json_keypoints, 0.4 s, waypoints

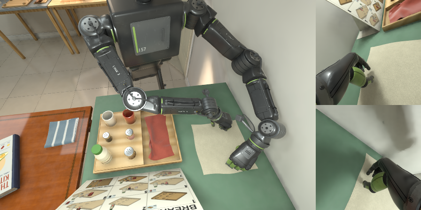R 431 235 787, -1 -2 -100, 29 96 -2, 10, tips 15 29 124, 15 65 125, 6 43 74, -10 40 66, -21 39 60. L 606 193 790, -1 0 -100, -40 92 1, 10, tips 15 -29 124, 15 -65 126, 7 -44 74, -10 -41 65, -22 -39 59. Base. Camera 667 -149 1465, -56 16 -82, 32 95 -3
{"right": {"points": [432.0, 237.1, 906.5, 426.4, 220.5, 786.8, 435.1, 249.3, 786.2], "thumb": [15.1, 28.9, 124.1], "index": [15.2, 64.6, 125.5], "middle": [6.1, 43.4, 74.4], "ring": [-10.3, 39.9, 66.1], "little": [-21.3, 38.9, 59.6]}, "left": {"points": [606.2, 192.2, 910.1, 599.6, 206.6, 790.2, 611.5, 179.0, 790.0], "thumb": [15.3, -29.1, 124.4], "index": [15.3, -64.7, 125.6], "middle": [6.7, -43.7, 73.6], "ring": [-9.7, -40.7, 65.4], "little": [-21.5, -39.0, 59.0]}, "base": [0.0, 0.0, 0.000]}

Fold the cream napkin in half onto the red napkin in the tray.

{"right": {"points": [430.5, 230.0, 905.2, 419.6, 194.3, 785.8, 440.1, 262.0, 784.6], "thumb": [15.0, 2.2, 124.2], "index": [15.2, 92.3, 125.5], "middle": [5.9, 43.6, 74.2], "ring": [-10.3, 39.8, 66.0], "little": [-21.0, 38.9, 59.6]}, "left": {"points": [605.4, 187.2, 904.0, 591.2, 221.0, 784.3, 619.5, 155.3, 783.7], "thumb": [15.3, -1.4, 124.5], "index": [15.3, -92.2, 125.7], "middle": [6.6, -43.7, 73.5], "ring": [-9.7, -40.8, 65.6], "little": [-21.1, -39.8, 58.7]}, "base": [-0.2, 0.1, 0.000]}
